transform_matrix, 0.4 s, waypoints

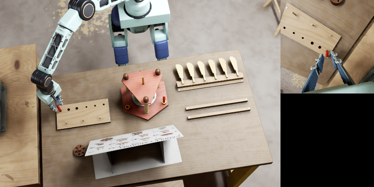R 500 -472 89, 0 -1 -100, 71 -70 1, 29. Base. Camera 1286 -96 1747, -43 2 -90, 14 99 -4
matrix: 0.701 0.714 0.005 0.500 0.714 -0.700 -0.010 -0.472 -0.004 0.010 -1.000 0.089; gripper: 0.029
base: 0.000 0.000 0.000

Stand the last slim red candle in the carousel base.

matrix: 0.701 0.713 0.006 0.500 0.713 -0.701 -0.011 -0.472 -0.004 0.012 -1.000 0.065
